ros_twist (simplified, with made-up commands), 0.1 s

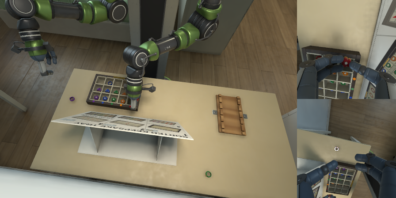R 321 -380 173, 0 0 -100, -95 -30 0, 37, tips 0 -28 130, 12 26 130, -12 26 131. L 358 -24 53, -9 1 -100, 100 -1 -9, 12, tips 0 15 129, 12 -15 131, -12 -14 131. Base. Camera 716 54 730, -48 -3 -88, -11 99 3

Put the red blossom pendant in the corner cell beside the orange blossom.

right_twist: {linear: {x: 0.002, y: -0.003, z: -0.002}, angular: {x: 0.00, y: 0.00, z: 0.00}}
right_gripper: {position: 0.037}
right_thumb: {thumb_x: 0.000, thumb_y: 0.000, thumb_z: 0.000}
right_index: {index_x: 0.000, index_y: 0.000, index_z: 0.000}
right_middle: {middle_x: 0.000, middle_y: 0.000, middle_z: 0.000}
left_twist: {linear: {x: 0.000, y: -0.039, z: -0.033}, angular: {x: -0.02, y: 0.01, z: -0.04}}
left_gripper: {position: 0.000}
left_thumb: {thumb_x: 0.000, thumb_y: 0.000, thumb_z: 0.000}
left_index: {index_x: 0.000, index_y: 0.000, index_z: 0.000}
left_middle: {middle_x: 0.000, middle_y: 0.000, middle_z: 0.000}
cmd_vel: {linear: {x: 0.000, y: 0.000}, angular: {z: 0.00}}
